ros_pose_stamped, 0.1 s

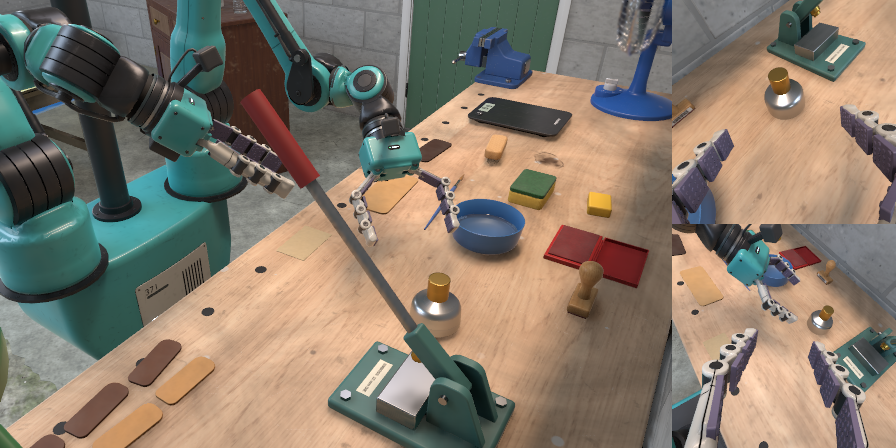R 397 -42 208, 53 58 -61, 74 -67 0, 62. L 546 88 87, 62 -53 -58, -65 -76 0, 115. Camera 830 -560 554, -46 71 -54, 84 54 0
right_pose: {position: {x: 0.3965, y: -0.0415, z: 0.2075}, orientation: {x: -0.822, y: -0.364, z: -0.401, w: 0.178}}
right_gripper: {position: 0.0619}
left_pose: {position: {x: 0.5463, y: 0.0880, z: 0.0870}, orientation: {x: 0.835, y: -0.309, z: 0.428, w: 0.157}}
left_gripper: {position: 0.1153}

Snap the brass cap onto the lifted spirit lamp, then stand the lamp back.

finished: true
